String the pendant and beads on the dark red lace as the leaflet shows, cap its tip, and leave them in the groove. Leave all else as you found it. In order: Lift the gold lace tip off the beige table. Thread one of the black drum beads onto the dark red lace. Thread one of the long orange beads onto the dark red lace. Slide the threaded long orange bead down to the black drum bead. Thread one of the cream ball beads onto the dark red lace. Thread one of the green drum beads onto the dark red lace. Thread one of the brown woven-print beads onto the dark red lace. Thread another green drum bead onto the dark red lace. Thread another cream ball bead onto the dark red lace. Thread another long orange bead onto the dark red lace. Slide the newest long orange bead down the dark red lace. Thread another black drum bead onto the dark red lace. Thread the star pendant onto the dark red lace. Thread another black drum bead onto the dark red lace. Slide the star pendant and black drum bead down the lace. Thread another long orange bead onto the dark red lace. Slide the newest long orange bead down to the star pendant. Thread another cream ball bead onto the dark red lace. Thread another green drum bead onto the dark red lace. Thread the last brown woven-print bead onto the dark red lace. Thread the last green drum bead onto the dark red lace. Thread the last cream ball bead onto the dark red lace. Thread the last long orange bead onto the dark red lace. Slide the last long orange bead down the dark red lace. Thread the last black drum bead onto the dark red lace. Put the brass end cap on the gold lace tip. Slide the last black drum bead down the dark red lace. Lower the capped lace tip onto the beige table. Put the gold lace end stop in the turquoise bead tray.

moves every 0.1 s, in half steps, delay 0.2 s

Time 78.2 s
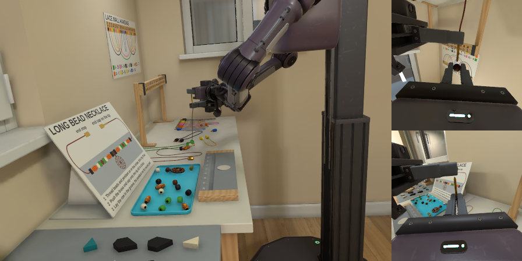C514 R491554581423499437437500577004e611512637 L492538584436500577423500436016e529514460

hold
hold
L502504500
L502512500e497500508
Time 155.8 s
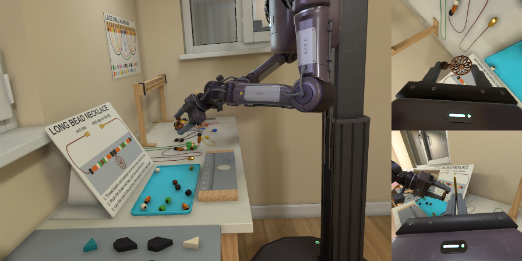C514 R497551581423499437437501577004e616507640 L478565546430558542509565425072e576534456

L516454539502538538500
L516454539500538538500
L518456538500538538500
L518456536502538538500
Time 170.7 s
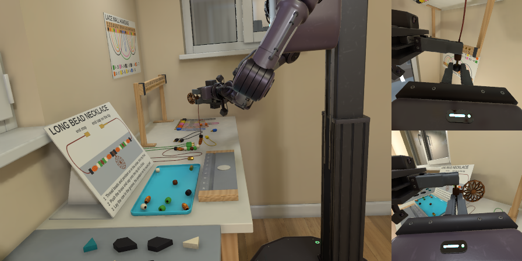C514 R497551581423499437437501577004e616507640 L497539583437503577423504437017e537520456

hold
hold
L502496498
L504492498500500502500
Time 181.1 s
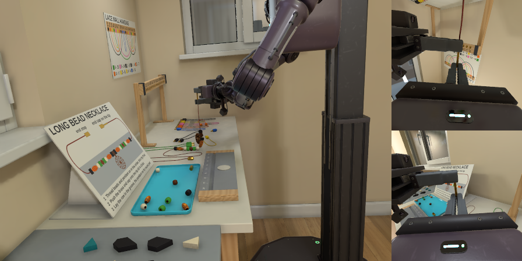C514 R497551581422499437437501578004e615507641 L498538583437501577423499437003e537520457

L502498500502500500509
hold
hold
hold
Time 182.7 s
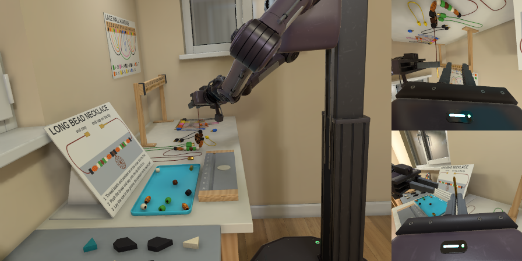C514 R497551581422499437437501577004e615507641 L493552552452539579412486454024e534499429

R514490497 L454558382457518488500e496446478
R510492499 L452558380457518488500e489456491
L452558380456518486500e482466502
L452558380456518486500e475476512
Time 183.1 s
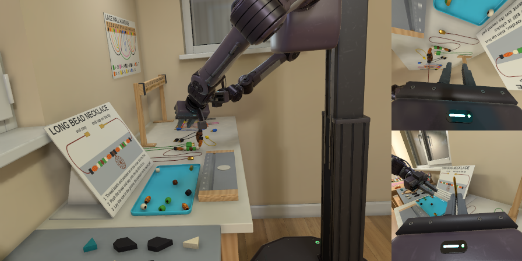C514 R500549580422499437437501577004e617505641 L483566526467567567406482471024e534484419

L454556380456518486500e466480523
L454554380457518488500e459482534
L454554380457518488500
L454552380457518488500
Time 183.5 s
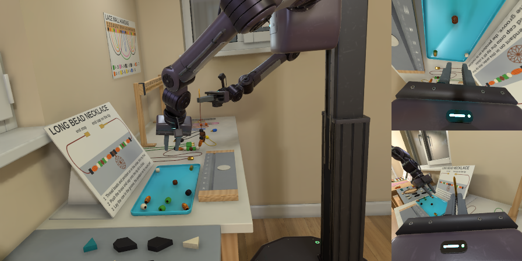C514 R500549580422499437437501578004e617505641 L472579499482588545402485490024e530478421

L457550384457516488500
L462542399463514490500
L468532421471512493500
L476522440478510496500
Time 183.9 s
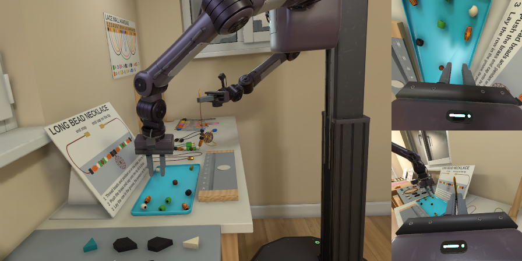C514 R500549580422499437437501578004e617505641 L462590473495599516400494506024e520477432

L486516457484506498500
L492510475490504497500
L497504488
hold
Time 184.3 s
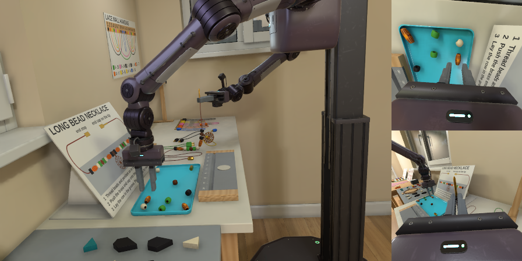C514 R500549580422499437437501578004e617505641 L457595461500600502401499513024e515480442

hold
hold
hold
hold
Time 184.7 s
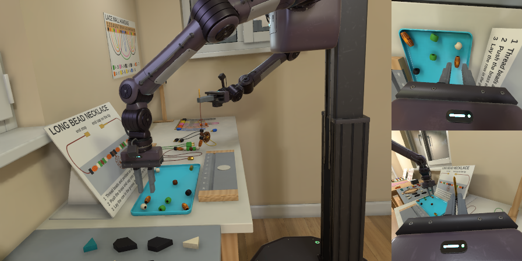C514 R500549580423499437437501577004e617505641 L456596460500600501401500514024e514481444

L504500502
hold
hold
hold
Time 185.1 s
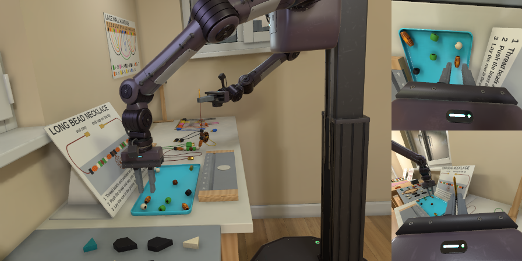C514 R500549580423499437437501577004e617505641 L457596461500600501401500514024e514481444

hold
hold
L502506500498500500500
L500514500
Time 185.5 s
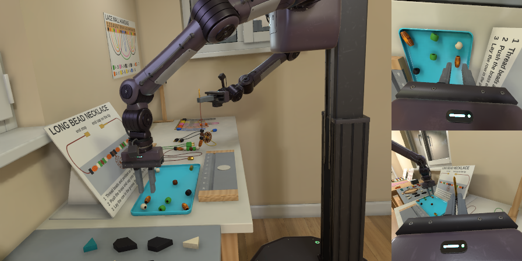C514 R500549580423499437437501577004e617505641 L457596461500600501401500514024e514481444

R502498502 L500524500
L502528498
L504526500
L502518498498500502500
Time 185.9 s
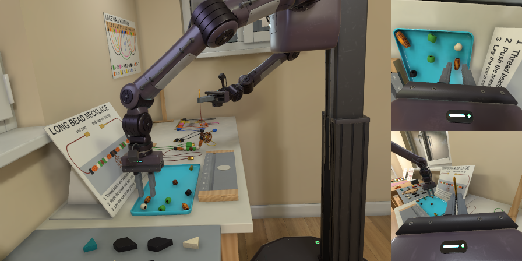C514 R500549581422499437437501578004e617504641 L456600461500600500401500514024e514483446

L502508500
L502500500500500502484
hold
hold
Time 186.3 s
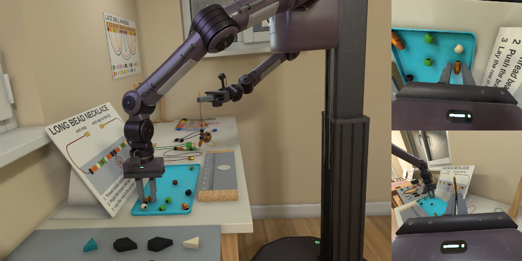C514 R500549581423499437437501577004e617504641 L456604461500600499401500514024e514487449

hold
hold
hold
L502496500
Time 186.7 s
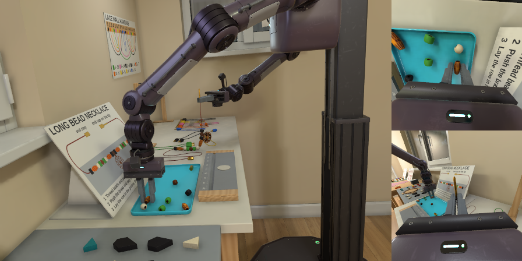C514 R500549580423499437437501577004e617504641 L456604461499600500401499514015e514486449

L502486500
L504474502e495480490
L510460515506498501500e499466472
L520446536514496503500
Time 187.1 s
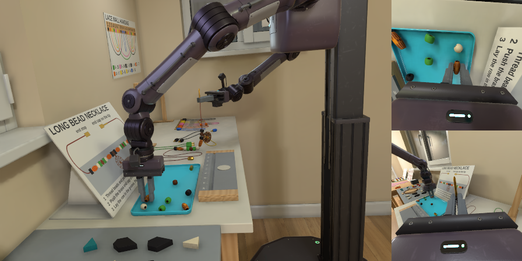C514 R500549581423499437437501577004e617504641 L456602461499600499401499514015e514486448

L533442567525490506500
L543444594533486509500
L547444608537484510500
L549440616541484510500
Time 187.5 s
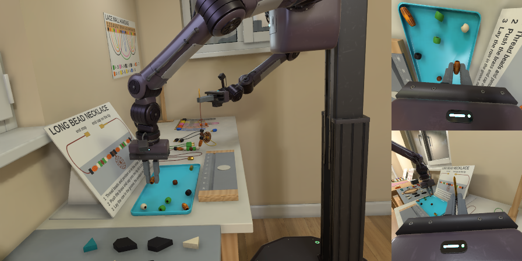C514 R500549581423499437437501577004e617505642 L461591472495599513400494508015e517478436

L549440616543484512500e540500454
L547440614541484512500
L549438614541484510500
L549438614541484512500
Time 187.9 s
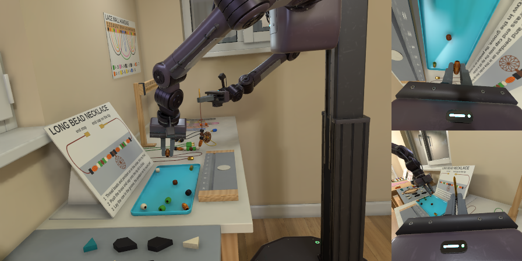C514 R500549580423499437437501577004e617505642 L472577497483590540401485492015e527476423

L549438612541484512500
L549436612541484512500e514524497
L549436610541484512500e507528505
L549436610541484512500e502542516
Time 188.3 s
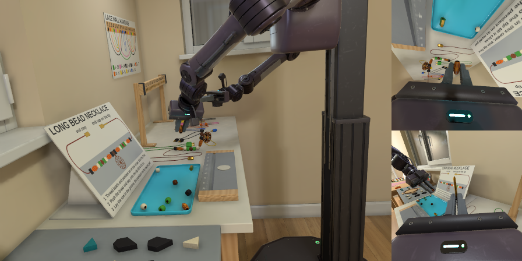C514 R500549580423499437437501577004e617505642 L482564522470572563405482474015e534480418

L549434608541484512500e497554528
L549434608541484512500e492564543
L549434608541484512500e492576559
L548434606541484512500e493586575
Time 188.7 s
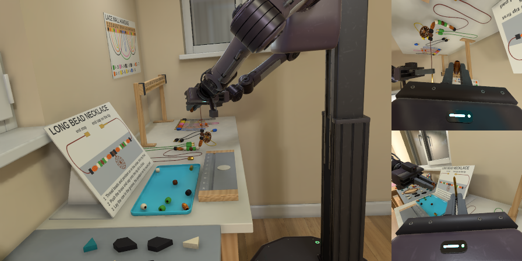C514 R500549581423499437437501577004e617505642 L493549547456547577411485458015e534488421

L546438602539482512500e499592591
L539444595537484512500e508590602
L516460579531486511500e511570595
L492478561525488510500e508546580
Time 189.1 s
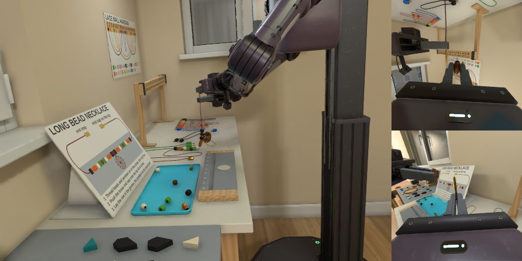C514 R500549581423499437437501577004e617505641 L503535570443518580418494443015e533506437

L484490540519494506500
L486498521510496503500
L493500509504498502500
hold
